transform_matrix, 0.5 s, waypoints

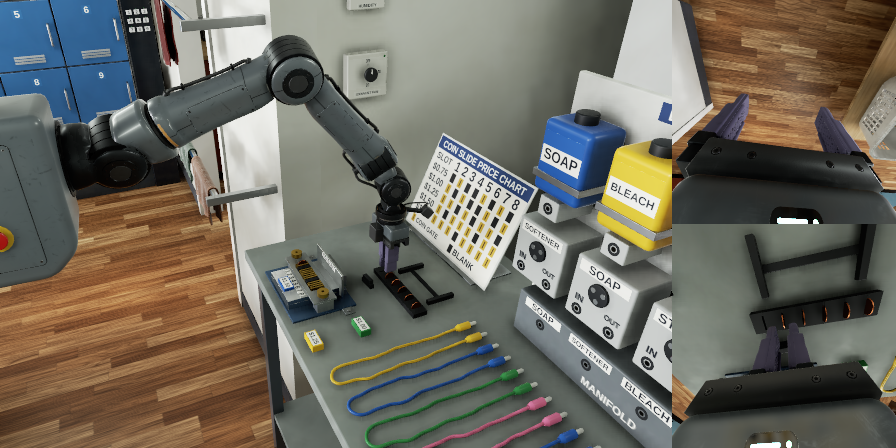R 16 -782 55, 0 1 -100, -100 -4 0, 16. L 579 58 33, 0 0 -100, 0 100 0, 94. Base. Camera -916 -289 786, 80 -31 -51, -37 -93 -1
right matrix: 0.043 -0.999 -0.001 0.016 -0.999 -0.043 0.006 -0.782 -0.006 0.001 -1.000 0.055; gripper: 0.016
left matrix: -1.000 0.000 0.000 0.579 0.000 1.000 0.000 0.058 0.000 0.000 -1.000 0.033; gripper: 0.094
base: 0.000 0.000 0.000

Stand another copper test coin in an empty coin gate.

right matrix: 0.034 -0.999 -0.001 0.016 -0.999 -0.034 0.004 -0.783 -0.005 0.001 -1.000 0.031
